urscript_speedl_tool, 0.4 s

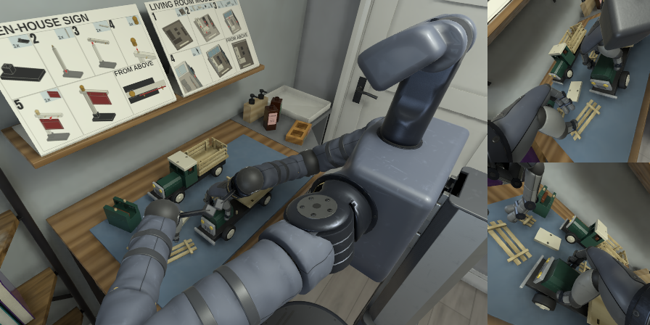R -48 713 624, 1 100 2, -77 -1 64, 51, tips 15 13 124, 23 79 125, 6 79 126, -10 42 56, -22 42 51. L -159 671 503, 0 100 0, 23 0 -97, 19, tips 15 -30 124, 23 -63 125, 6 -64 125, -10 -40 66, -21 -40 59. Base. Camera 820, 3 63 78, 100 -5 0

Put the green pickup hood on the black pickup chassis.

speedl(in_tool([0.001, 0.000, 0.003, 0.00, 0.00, 0.00]), a=5) # right
rq_move(160) # right
set_thumb([-0.002, 0.001, 0.000]) # right
set_index([0.002, 0.001, 0.001]) # right
set_middle([0.000, 0.000, 0.000]) # right
set_ring([0.001, 0.004, -0.002]) # right
set_little([0.000, 0.000, 0.000]) # right
speedl(in_tool([0.000, 0.000, 0.000, 0.00, 0.00, 0.00]), a=5) # left
rq_move(205) # left
set_thumb([0.000, 0.000, 0.000]) # left
set_index([0.000, 0.000, 0.000]) # left
set_middle([0.000, 0.000, 0.000]) # left
set_ring([0.000, 0.000, 0.000]) # left
set_little([0.000, 0.000, 0.000]) # left
set_base([0.000, 0.000, 0.000])
